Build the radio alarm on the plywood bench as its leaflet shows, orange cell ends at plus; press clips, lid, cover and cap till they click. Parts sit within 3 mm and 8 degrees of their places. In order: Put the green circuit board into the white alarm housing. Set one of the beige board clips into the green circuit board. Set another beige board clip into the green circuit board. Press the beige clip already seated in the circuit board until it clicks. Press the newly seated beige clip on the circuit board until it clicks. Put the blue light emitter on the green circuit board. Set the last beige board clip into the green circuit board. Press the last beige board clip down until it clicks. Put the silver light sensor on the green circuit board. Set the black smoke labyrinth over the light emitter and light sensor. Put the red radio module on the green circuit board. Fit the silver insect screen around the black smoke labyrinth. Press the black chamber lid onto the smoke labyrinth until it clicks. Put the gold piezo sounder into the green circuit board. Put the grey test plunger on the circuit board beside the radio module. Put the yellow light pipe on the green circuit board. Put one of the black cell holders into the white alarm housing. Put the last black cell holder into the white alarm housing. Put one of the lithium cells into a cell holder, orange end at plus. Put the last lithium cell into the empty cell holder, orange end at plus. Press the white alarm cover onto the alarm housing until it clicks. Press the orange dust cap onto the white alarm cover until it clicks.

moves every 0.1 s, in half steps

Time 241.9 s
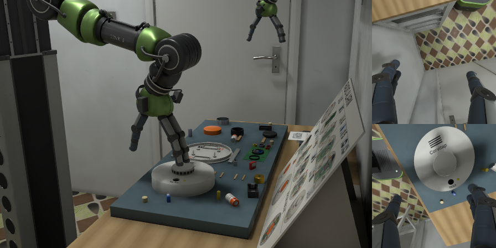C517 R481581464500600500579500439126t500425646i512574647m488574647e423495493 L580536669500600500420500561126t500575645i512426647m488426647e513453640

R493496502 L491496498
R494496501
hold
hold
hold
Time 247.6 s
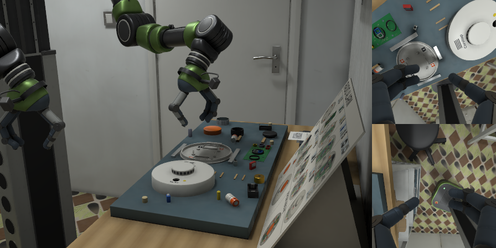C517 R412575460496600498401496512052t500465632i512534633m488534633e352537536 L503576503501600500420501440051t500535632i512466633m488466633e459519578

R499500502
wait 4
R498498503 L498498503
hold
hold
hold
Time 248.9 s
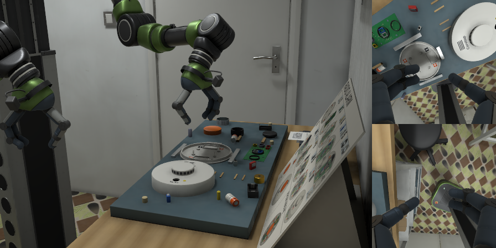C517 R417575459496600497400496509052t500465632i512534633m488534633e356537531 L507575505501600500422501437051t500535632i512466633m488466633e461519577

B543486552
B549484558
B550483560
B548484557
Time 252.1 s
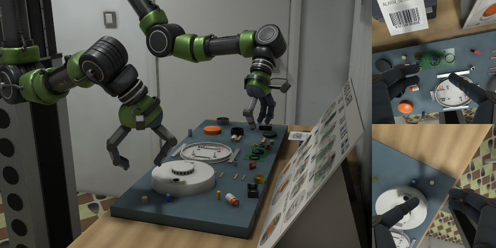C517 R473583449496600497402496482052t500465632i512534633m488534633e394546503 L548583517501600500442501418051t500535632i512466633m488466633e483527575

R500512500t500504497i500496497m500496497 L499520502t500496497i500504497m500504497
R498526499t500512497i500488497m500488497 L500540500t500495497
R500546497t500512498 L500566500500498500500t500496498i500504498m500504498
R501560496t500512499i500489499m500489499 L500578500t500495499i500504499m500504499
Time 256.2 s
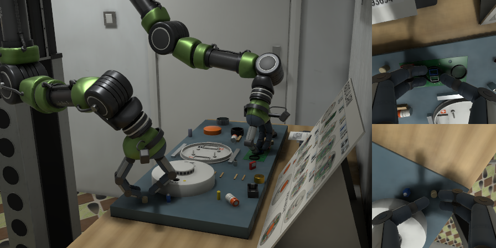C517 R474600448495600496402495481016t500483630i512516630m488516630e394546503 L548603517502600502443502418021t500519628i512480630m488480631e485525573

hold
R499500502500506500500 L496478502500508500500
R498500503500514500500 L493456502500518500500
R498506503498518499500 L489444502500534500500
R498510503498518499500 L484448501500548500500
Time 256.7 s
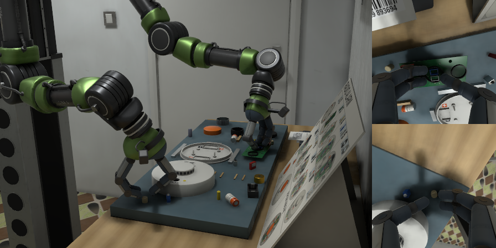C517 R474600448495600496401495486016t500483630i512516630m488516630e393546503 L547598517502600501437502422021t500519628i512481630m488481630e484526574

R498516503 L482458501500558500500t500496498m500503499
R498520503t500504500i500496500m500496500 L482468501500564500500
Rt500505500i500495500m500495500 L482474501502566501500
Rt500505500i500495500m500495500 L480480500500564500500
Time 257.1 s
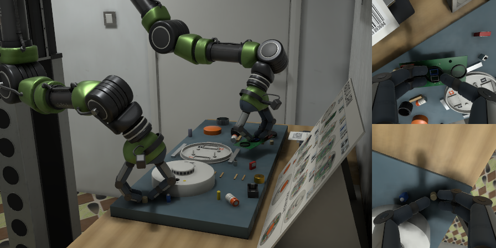C517 R474603448495600496401495491011t500486630i512513631m488513631e392545504 L545593517503600501416503446021t500519628i512481630m488481630e486524571

Rt500505500i500495500m500495500 L479482502496560489500
R499502502t500503500i500498500m500495500 L476486502491554478500
Rt500499500i500500499m500495500 L475488504487548468500
R496502502i500500499m500495500 L475490504486546462500
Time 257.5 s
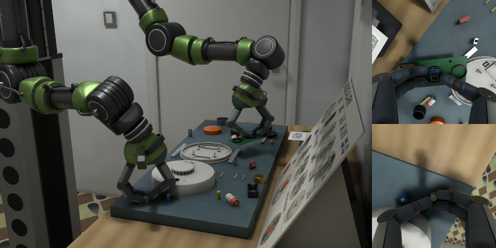C517 R475603448496600496401495491004t500488629i512512631m488508631e392545504 L542591517511599495404509473021t500519628i512481630m488481630e481527572

Rt500502499i500497499m500500499 L475492504487548460500
Rt500505498i500496498m500500498 L478494503490550460500
L480496503493552462500
Ri500496498 L480496503496554465500
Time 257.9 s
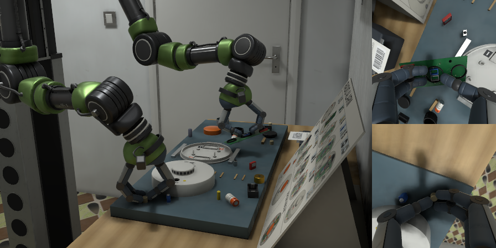C517 R474603448495600496401495491002t500489628i512511631m488506629e392545504 L539590517528595484404528497021t500519628i512481630m488481630e470534577

L482496504501556468500
L480496503504558471500
L480498503507558473500
L483498502509558474500
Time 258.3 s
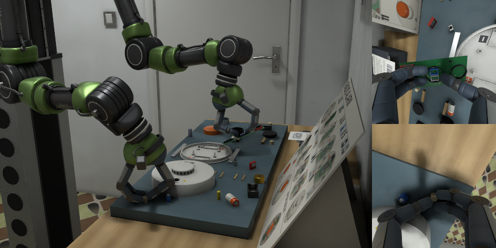C517 R474603448495600496401495491002t500490628i512512631m488506629e392545504 L537589517537589474414543526021t500519628i512481630m488481630e464538580

L483500502512560477500
L485498504513560480500
L485498504516560482500
L485498504518560483500
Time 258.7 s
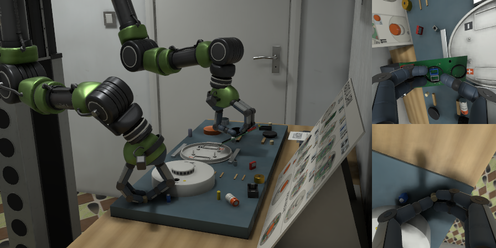C517 R474603448495600496401495491002t500490628i512512631m488506629e392545504 L535589517538587468432550554021t500519628i512481630m488481630e460539582

L484498501519560484500
L484500501522560487500
L486500502523560489500
L486500502526560492500
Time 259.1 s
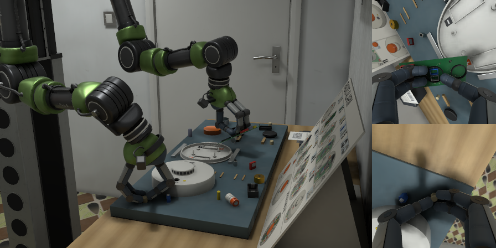C517 R474603448495600496401495491002t500490628i512512631m488506629e392545504 L533589517534588466457547577021t500519628i512481630m488481630e458540581

L486498502526558495500
L484498501528558496500
L486498499528558499500
L486500499532556501500
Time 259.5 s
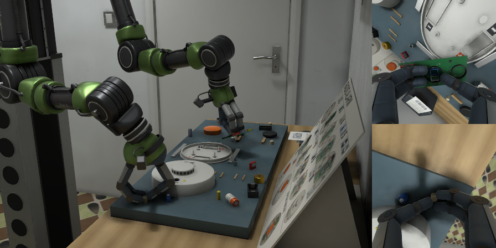C517 R474603448495600496401495491002t500490628i512512631m488506629e392545504 L530589517525592469485535592021t500519628i512481630m488481630e458539579

L486500499533556502500
L484500498535554506500
L483502500536554509500
L481500499536552512500
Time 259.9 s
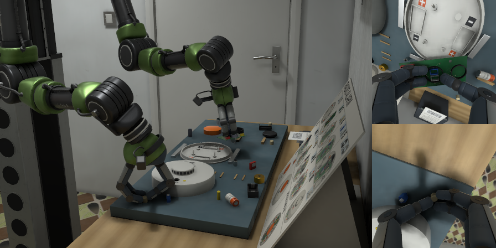C517 R474603448495600496401495491002t500490628i512512631m488506629e392545504 L528590517515597480512518598021t500519628i512481630m488481630e460538575

L481502499536552515500
L481502499534552515500
L481504499529554514500
L480504500522558511500
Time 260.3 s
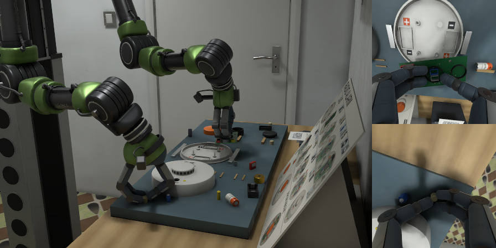C517 R474603448495600496401495491002t500490628i512512631m488506629e392545504 L525591516504600495539503592021t500519628i512481630m488481630e462535570

Rt500502500i500495497 L479504502514560505500
L479504502506564502500
L480504503503564500500
L480504503501564498500
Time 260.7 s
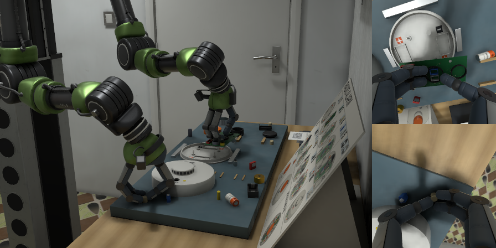C517 R474603448495600496401495491002t500490629i512511631m488506629e392545504 L522591516500600501566499575021t500519628i512481630m488481630e458537572

L482504501500564500500
L482506501500566500500
L482506501498566499500
L480506503498566499500t500495497i500502500m500502500
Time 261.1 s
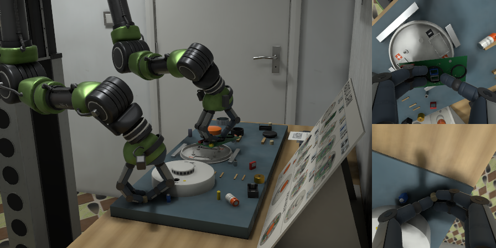C517 R474603448495600496401495491002t500490629i512511630m488506629e392545504 L519592516500600501588499548021t500519628i512481630m488481630e453540578

L480506503500564497500
L480506503500564497500
L482506501500564497500
L480508503500566500500
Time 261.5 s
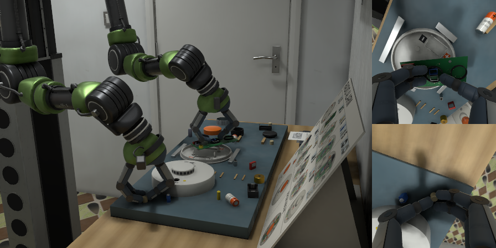C517 R474603448495600496401495491002t500490629i512511630m488506629e392545504 L517594516501600500599499515021t500518627i512480631m488480632e448543584

L482508501500566500500
L482508501498566499500
L482508501498564499500
L482510501498564499500
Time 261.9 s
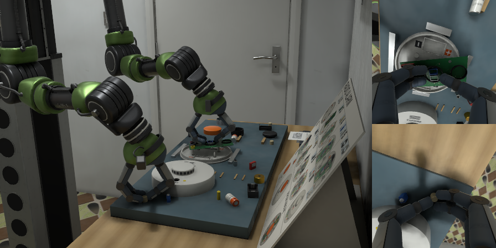C517 R474603448495600496401495491002t500490629i512511630m488506629e392545504 L514595516501600500598499480021t500518627i512480631m488480632e445544590

L483512502498560499500
L483514502498554499500t500497499i500504498m500504498
L489510502498538499500
hold
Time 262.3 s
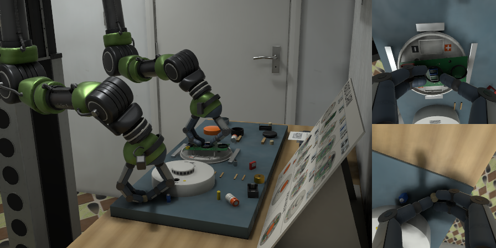C517 R474603448495600496401495491002t500490629i512511630m488506629e393545504 L512597516502600499588498452021t500519628i512480631m488480631e442545594

hold
hold
hold
hold
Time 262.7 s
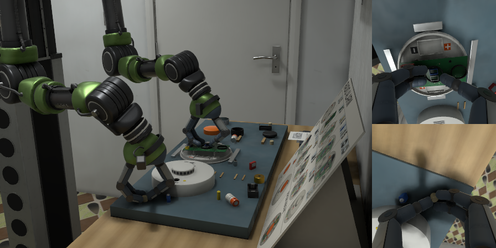C517 R474603448495600496401495491002t500490629i512511630m488506629e393545504 L511597516502600499586498449021t500519628i512481631m488480631e442545594

L496500502497498498500
L496500502496498495500
L496500502496496492500
L496500502
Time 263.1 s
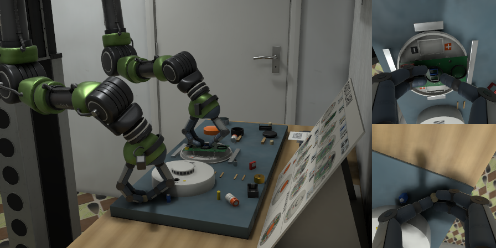C517 R474603448495600496401495491002t500490629i512511630m488506629e392545504 L511598517504600497586495450021t500519628i512481631m488480631e441545595

L496502502498498493500
L497502500
hold
L497502500
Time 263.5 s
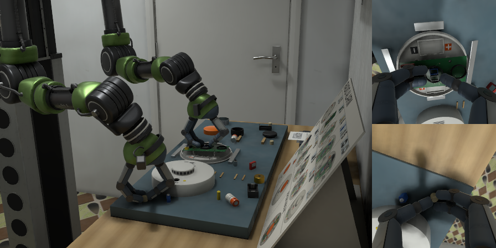C517 R474603448495600496401495491002t500490629i512511630m488506629e393545504 L511598517507600497587493450021t500519628i512481631m488480631e440545596

hold
hold
L498500503
L500500503
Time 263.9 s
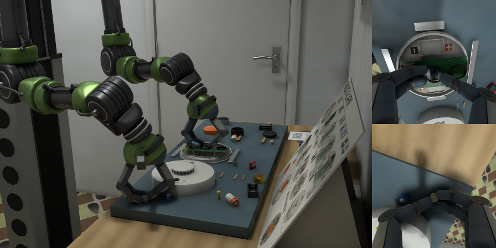C517 R474603448495600496401495491002t500490629i512511630m488506629e393545504 L511598517507600497587493450021t500519628i512481631m488480631e440545596

hold
L500500500
L500500500
hold
L499500502
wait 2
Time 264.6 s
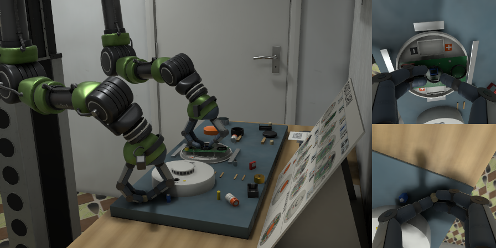C517 R474603448495600496401495491002t500490629i512511630m488506629e393545504 L511599517507600497587493450021t500519628i512481631m488480631e440545596

L499504502
L499508502
L499512502
L497512500t500497499i500502499m500502499
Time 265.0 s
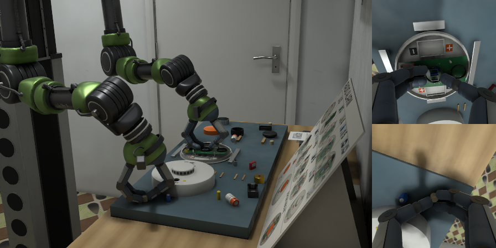C517 R474603448495600496401495491002t500490629i512511630m488506629e393545504 L511600517507600497587493450021t500519628i512481631m488480631e440545596

Lt500499500i500501500m500501500
Lt500501500i500499500m500499500
L499504502t500502500i500497500m500497500
L499504502t500504500i500496500m500496500
hold
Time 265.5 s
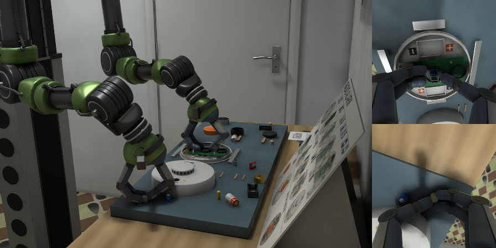C517 R474603448495600496401495491002t500490629i512511630m488506629e393545504 L511600516506600497587493450025t500521628i512479631m488479630e440545596

Lm500497501
Li500498501m500497501
R499496502 L498500503500498500500i500498501
R502476507 L501490508i500497501m500497501
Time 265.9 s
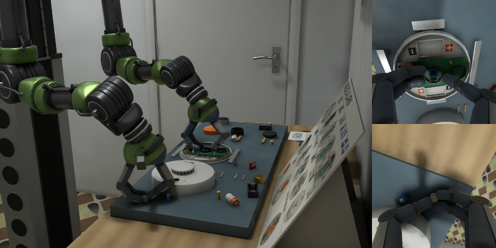C517 R474603448495600496401495491002t500490629i512511630m488506629e393545504 L511600516506600497587493451028t500523628i512478631m488477630e440545596

R508452516500496500500 L510478517500496500500t500497501i500503500m500503501
R526432539500486500500 L532472541502490501500t500496501i500505500m500505500
R544428568502476501500 L554472568500484503500t500496501
R561438595500468503500 L577478592502476504500t500499500i500501499m500501499
